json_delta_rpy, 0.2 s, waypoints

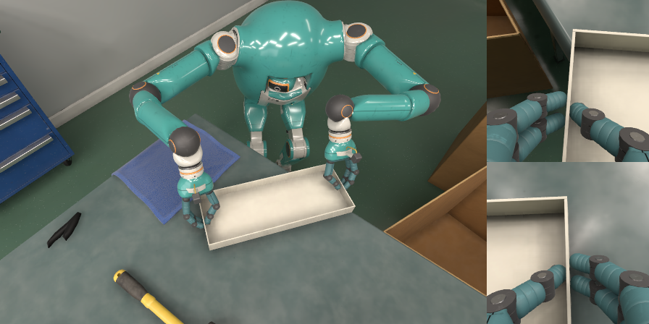R 674 -325 35, 45 9 -89, 20 -98 1, 2, tips 0 -9 145, 12 10 146, -12 9 146. L 590 83 28, 46 11 -88, 22 -98 -1, 2, tips 0 10 146, 12 -9 146, -12 -9 147. Camera 1039 -243 773, -60 5 -80, 9 100 -1

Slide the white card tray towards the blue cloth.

{"right": {"position": {"x": -0.1, "y": 0.0, "z": 0.1}, "grip": 0.07, "thumb": {"thumb_x": 0.0, "thumb_y": -4.0, "thumb_z": 0.0}, "index": {"index_x": 0.0, "index_y": 5.0, "index_z": 0.0}, "middle": {"middle_x": 0.0, "middle_y": 5.0, "middle_z": 0.0}}, "left": {"position": {"x": 0.0, "y": -0.2, "z": 0.0}, "grip": 0.07, "thumb": {"thumb_x": 0.0, "thumb_y": 4.0, "thumb_z": 0.0}, "index": {"index_x": 0.0, "index_y": -5.0, "index_z": 0.0}, "middle": {"middle_x": 0.0, "middle_y": -5.0, "middle_z": 0.0}}}
